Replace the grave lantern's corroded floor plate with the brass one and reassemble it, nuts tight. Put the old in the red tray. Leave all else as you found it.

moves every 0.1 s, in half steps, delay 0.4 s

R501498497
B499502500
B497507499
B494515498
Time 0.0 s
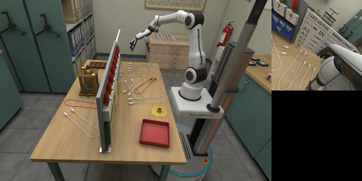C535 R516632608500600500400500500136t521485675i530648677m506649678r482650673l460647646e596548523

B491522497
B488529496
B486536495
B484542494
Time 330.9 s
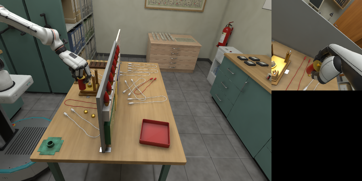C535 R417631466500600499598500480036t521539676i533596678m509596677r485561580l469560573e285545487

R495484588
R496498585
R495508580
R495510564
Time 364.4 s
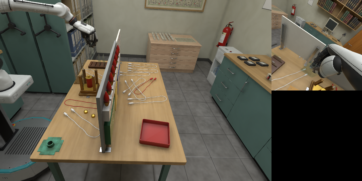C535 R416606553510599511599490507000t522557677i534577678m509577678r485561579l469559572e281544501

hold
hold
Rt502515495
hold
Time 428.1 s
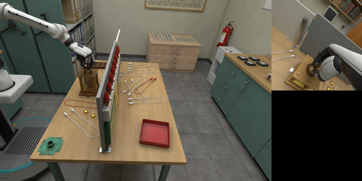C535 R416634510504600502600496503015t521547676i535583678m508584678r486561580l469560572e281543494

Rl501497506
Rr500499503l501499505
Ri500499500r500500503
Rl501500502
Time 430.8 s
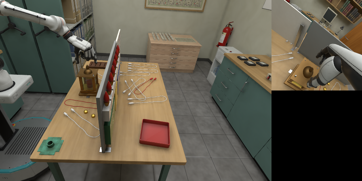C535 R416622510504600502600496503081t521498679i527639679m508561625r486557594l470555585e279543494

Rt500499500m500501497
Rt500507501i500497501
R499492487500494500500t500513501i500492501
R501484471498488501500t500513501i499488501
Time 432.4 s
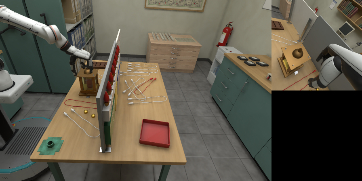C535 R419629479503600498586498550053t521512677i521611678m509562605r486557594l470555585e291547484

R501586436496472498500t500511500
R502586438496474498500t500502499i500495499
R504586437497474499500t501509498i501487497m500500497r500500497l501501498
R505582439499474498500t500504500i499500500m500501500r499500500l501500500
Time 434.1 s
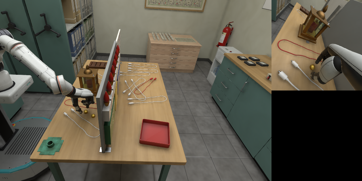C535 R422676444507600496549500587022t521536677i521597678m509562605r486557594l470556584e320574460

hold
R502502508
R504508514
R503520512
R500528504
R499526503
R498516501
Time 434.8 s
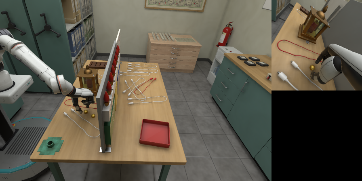C535 R422676445507600496549500587022t522536677i521597678m509562605r486557594l470556584e320574460

R498506501
hold
hold
Rt500504500i500498501
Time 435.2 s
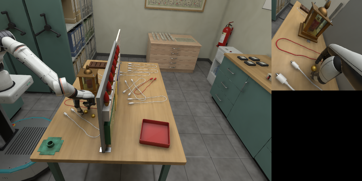C535 R423682447507600496549500587022t522536677i521597678m509562605r486557594l470556584e322576460

Rt500509500i500493501
Rt500513500i501488500
Rt500502499i500496499
Rt500506498i501491497m500500499r500500498l500500499
Rt500509497i501488497m500499495r500500496l501500496
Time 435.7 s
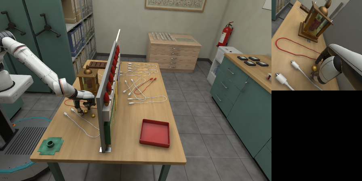C535 R423682447507600496549500587022t522536677i522597678m509562605r486557594l470556584e322576460

Rt501513497i502486497r500500496
Ri502488497m500500495r500500496l501501496
Rm500500495r500500496l501501496
Rr500501496
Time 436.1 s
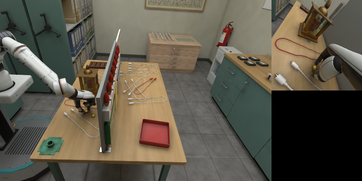C535 R423682447508600496549499587011t522544676i522591678m509562605r486557594l470556584e322576460

Rm500500496r500501496l500501497
R497500499m500500496r500501496l500501497
R496484500
R494462506500502500500m500500496r500501496l500501497
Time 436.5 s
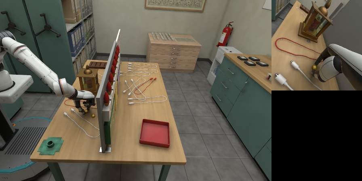C535 R423682447508600496549499587008t521546676i522589678m509561599r486557588l470557579e322576460

R490436530500512500500
R487420555498522501500m500501497r499502498l500501498
R483412569498526501500
R482414570500526500500m500502498r499502499
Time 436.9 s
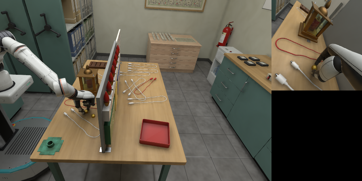C535 R423681447507600496549500587008t521545676i522588678m510561594r486558583l470558575e322576460

R480414571500526500500
R480414571500526500500
R482414570500526500500
R483414569500528500500
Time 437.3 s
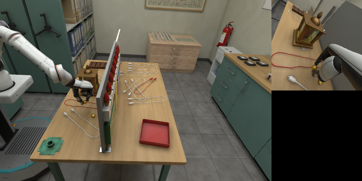C535 R421666457507600495561500579009t521545676i522588678m510562590r486559580l469559573e312563469

R482414570500528500500
R481416568500526500500
R482416567500526500500
R482414570500526500500
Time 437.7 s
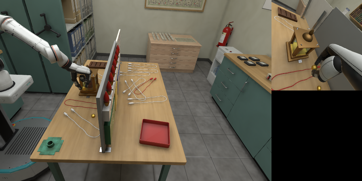C535 R417647472506600494576500565009t521545676i522588678m510564589r485560580l469559573e298551480

R482412570500528500500
R482414570500528500500
R482422567500526500500
R483434564500524500500
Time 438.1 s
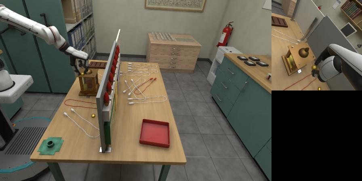C535 R413629487504600493588500547009t521545676i522588678m510564589r485560580l469559573e284544488

R484454559501522502500
R486476553501522502500
R489506547500518500500
R489530540500514500500
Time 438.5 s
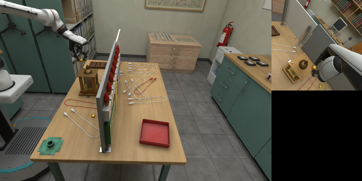C535 R409611503503600492596500528009t521545676i522588678m510564589r485560580l469559573e274542492

R489558532500512500500t502512497i501489497r500501499
R491578527500510500500
R491596524500508500500
R493596519500508500500
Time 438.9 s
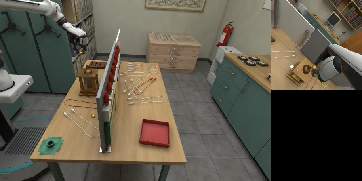C535 R406606515501600492599500512009t521545676i522588678m510564589r485560580l469559573e271541494

R492578514500506500500
R494550509
R495524503502502499500
R497504499
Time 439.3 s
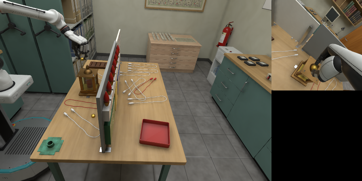C535 R405622521500600491600500503009t522545676i522588678m510564589r486561580l469559573e273542496

hold
hold
hold
hold
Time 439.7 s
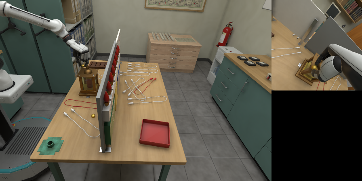C535 R404635524500600491600500500009t522545676i522588678m510564589r486561580l469559573e275542497

R498498497
R500498496
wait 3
R496500498
R495504499
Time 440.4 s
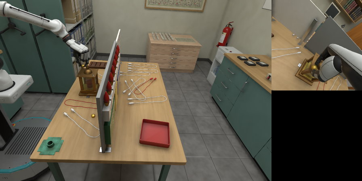C535 R404635523500600492600500500009t522545676i522588678m510564589r486561580l469559573e275542497

R493508500
R495508499
R497508499
R499508498
R499508498
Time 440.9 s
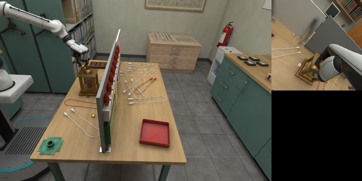C535 R404636523500600492600500500009t522545676i522588678m510564589r486561580l469559573e275542497

R499508498
R497508499
R499498498
hold
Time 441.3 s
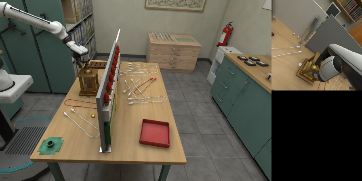C535 R404638523500600492600500500009t522545676i522588678m510564589r486561580l469559573e276542497

hold
hold
hold
hold
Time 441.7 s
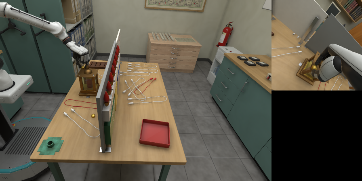C535 R404639523500600492600500500009t522545676i522588678m510564589r486561580l469559573e276542497

Rt500510498i501491498
Rt500504499i500497499
Rt500499500i500501500
Rt500499500i500501500
Rt500498500i500502500
Rt500498500i500502500
Rt500496500i500504500
R497498499i500502500
Rm500500503r500497504l500500503
Rt500499500i500501500m499497510r500497509l500499505
Rm499498512r500497509l502496506
Rt500499500m499500507r500499503l501497507
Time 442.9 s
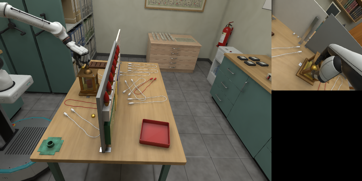C535 R404639523500600492600500500015t522542677i522592678m510564589r486561580l469559573e276542497

Rm500500503r500500503l500500504
Rm500500503r500500503l500501504
Rm500499505r500501505l501500503
Rm500500503r500500503l501499503
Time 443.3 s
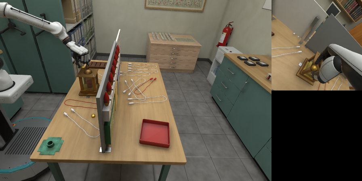C535 R404639523500600492600500500017t522540677i522595678m509561598r486557587l469557577e276542497

R499500498499500498500m500501503r500500502
hold
R499500498501500497500r500500501
R501500497501500497500
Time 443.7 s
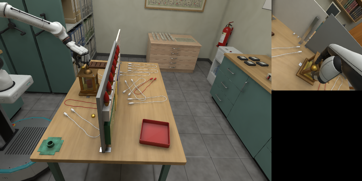C535 R404639523500600492600500500018t521539677i522595678m509561602r486557591l469556583e276542497

hold
hold
hold
Rt500505500i500495500
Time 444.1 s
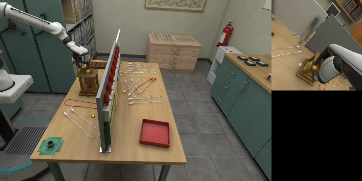C535 R404639523501600491600499500018t521539677i522595678m509562605r486557593l470556585e276542497

hold
Rt500505500i500495500
Rt500499500i500494500
Ri500494500
Ri500494500
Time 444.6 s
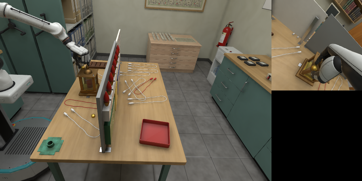C535 R404639523501600491600499500015t522541677i522593678m509562605r486557594l470556585e276542497

Rt500504499i500497499l500500499
Rt500509498i501494497m500500497r500500497l500500497
Rt501511498i502491497m500499495r500500496l501500496
Rm500500495r500500496l501501496
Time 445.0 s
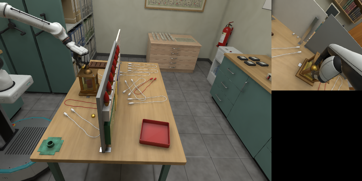C535 R404639523502600491600498500012t521541677i522587679m509562605r486557594l470556585e276542497

Rm500500495r500500496l501501496
Ri501491497m500500495r500500496l501501497
Rr500501496l501501497
Rm500500496r500501496l500501497
Rm500500496r500501496l500501497
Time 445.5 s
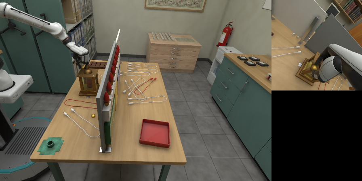C535 R404639523501600491600499500009t522543677i522587678m509562601r486557590l470556581e276542497

hold
Rm500500496r499501497l500501497
hold
Rm500501497r499502498l500501498
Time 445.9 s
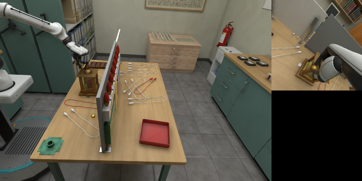C535 R404639523501600491600499500009t522543677i522586678m509562596r486558585l470558577e276542497

hold
Rm500502498r500502498
hold
hold
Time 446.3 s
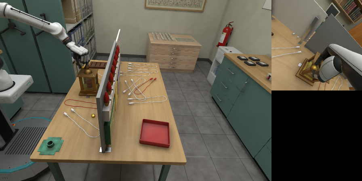C535 R404639523501600491600499500010t522543677i522586678m509562591r486558581l469559573e276542497

Rt501506498i501494498m500499502r500499502l500500501
Rt500496500i500504500m500499504r500499503l500499503
Rt498495500i501505500m500499505r500499504
Rt492497500i507503500r500499503l501499503
Rt486502500i514498500m500500503r500499503l501500502
Rt483508500i516492500m500500503r500500503l501500502
Rt488510500i511491500l501500502
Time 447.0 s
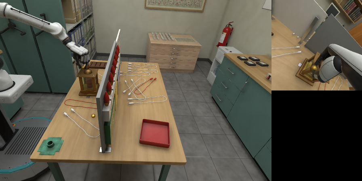C535 R404639523501600491600499500011t522543676i522587678m510563591r486559581l469559574e276542497

Rt497510500i503491499m500500502r500500502
Rt505511499i496490498
Rt509511499i494489497m500500501l500500501
Rt510506500i495492498m500500501r500500501
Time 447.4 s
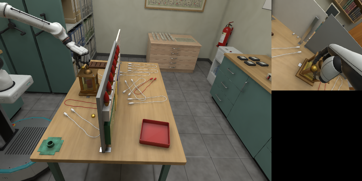C535 R404639523501600491600499500012t508542677i536587678m510563595r486558585l469558577e276542497

Ri496493498
Rt511505499i495494497
Rt511505498i494494497m500500501
Rt512506498i492494497l501500501
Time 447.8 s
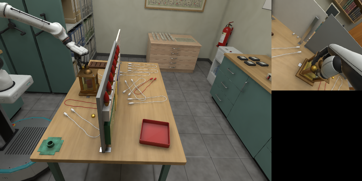C535 R404639523501600491600499500000t505552677i538579678m510563597r486558587l470558578e276542497

Rt512507498i492493497r500500501
Rt513508497i493492496
Rt512509497i494491496
Rt511511497
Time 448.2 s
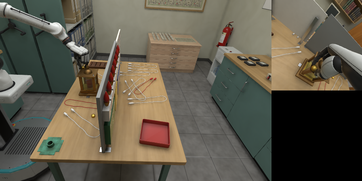C535 R404639523501600491600498500002t508549677i535582678m510563598r486559588l469558579e276542497

Rt504499500i497501500
Rt502496500i499504500
Rt501495500i500504500
Rt497497500i505502500
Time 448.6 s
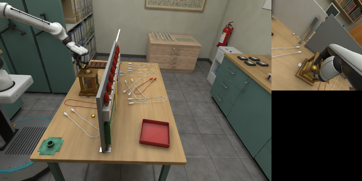C535 R404639523501600491600499500009t517544677i525586678m510563599r486559589l470558580e276542497

Rt488501500i511499500
Rt483506500i516494500
Rt484509500i514492500
Rt493509499i507491499
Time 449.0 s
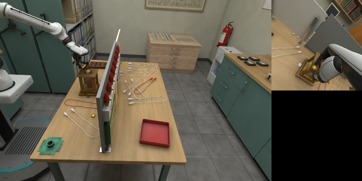C535 R404639523501600491600499500014t521541677i522589678m510563599r486559589l470558580e276542497

Rt503510499i499490498
Rt509511499i494489497
Rt510507500i494492498
Rt509506500
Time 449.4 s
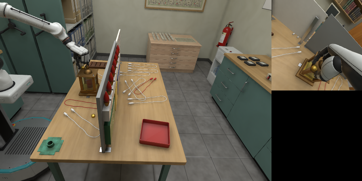C535 R404639523501600491600499500008t504544677i539585678m510563599r486559589l470558580e276542497

Rt510505499i495494497
Rt511505499i494494497
Rt512506498i493494497
Rt513506498i493493497
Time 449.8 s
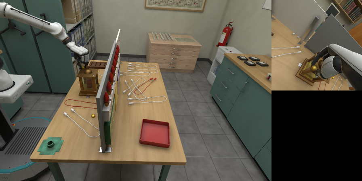C535 R404639523501600491600498500000t505551677i538579678m510563599r486559589l470558580e276542497

Rt513508497i493492496
Rt513509497i494491496
Rt511510497i495490496
Rt505499500i496500500
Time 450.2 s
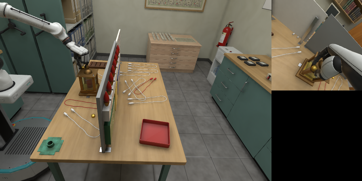C535 R404639523501600491600498500004t509548677i534583678m510563599r486559589l470558580e276542497

Rt502497500i498503500
Rt501495500i499505500
Rt498496500i502503500
Rt491499500i508501500
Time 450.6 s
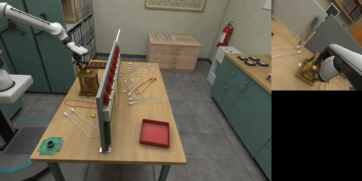C535 R404639523501600491600499500009t520544677i524586678m510563599r486559589l470558580e276542497

Rt485504500i515496500
Rt484509500i516492500
Rt489510500i510491500
Rt498510500i501491499
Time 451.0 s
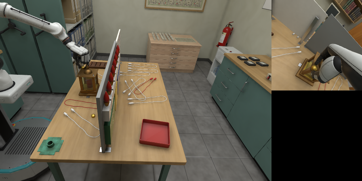C535 R404639523501600491600499500016t521540677i523591678m510563599r486559589l470558580e276542497

Rt506511499i495489497
Rt510511499i494489497
Rt510506500i495492498
Rt510505499i495493497
